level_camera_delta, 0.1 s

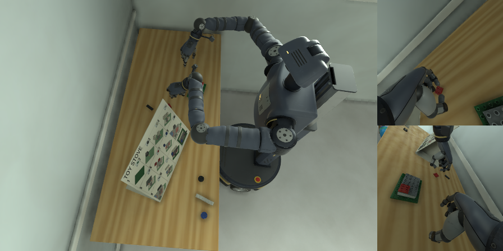R 43 1084 968, 0 100 0, -62 0 -78, 49, tips 15 3 124, 15 90 125, 6 44 74, -10 40 66, -21 39 60. L -32 1109 734, 1 100 0, 98 -1 -18, 13, tips 17 -27 106, 17 -67 107, 6 -43 74, -10 -40 66, -22 -39 59. Base. Camera 1186, 3 90 43, 100 -4 0

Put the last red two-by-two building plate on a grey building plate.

R500500500500500500499t500501500i500500500m500500500r500500500l500500500 L473512480500468501501t500500500i500500500m500500500r500500500l500500500
